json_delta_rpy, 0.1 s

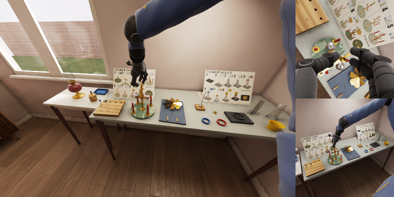R 788 -35 1071, 50 -3 -87, 62 -69 38, 24, tips 0 -24 176, 15 22 178, -15 23 178. Base. Head -7 34. Camera 143 -15 1375, 82 -10 -57, -12 -99 0

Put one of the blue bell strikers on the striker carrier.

{"arm": {"position": {"x": 3.2, "y": 10.4, "z": 1.8}, "rotation": {"roll": 3.6, "pitch": 0.1, "yaw": -5.5}}}
